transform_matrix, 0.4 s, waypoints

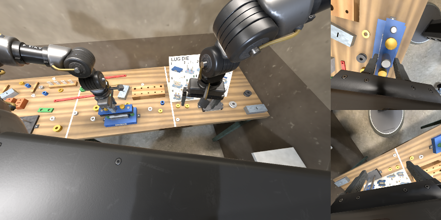R 374 -96 298, 0 0 -100, 0 100 0, 110. L 400 334 145, 0 0 -100, -97 -24 0, 44. Base. Camera 115 8 694, 48 6 -88, 12 -99 0
right matrix: -1.000 0.001 -0.001 0.374 0.001 1.000 0.000 -0.096 0.001 0.000 -1.000 0.298; gripper: 0.110
left matrix: 0.243 -0.970 0.003 0.400 -0.970 -0.243 0.002 0.334 -0.001 -0.004 -1.000 0.145; gripper: 0.044
base: 0.000 0.000 0.000

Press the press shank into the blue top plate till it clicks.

left matrix: 0.243 -0.970 0.000 0.399 -0.970 -0.243 0.001 0.334 -0.001 0.000 -1.000 0.151; gripper: 0.045
